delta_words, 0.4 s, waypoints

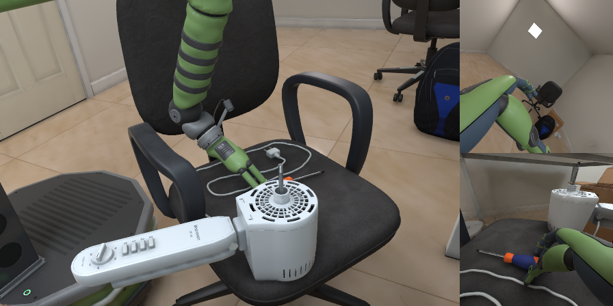R 16 536 733, 43 88 19, 41 0 -91, 54, tips 21 23 147, 23 93 144, 6 93 143. L -294 -27 1282, 96 27 -11, -15 12 -98, 118, tips 15 27 141, 23 -110 144, 6 -110 144. Camera 987, -5 52 86, 100 10 0

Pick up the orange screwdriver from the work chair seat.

R right 0 close 45t505540495i500478500m501479500 L right 0 tipaway 0
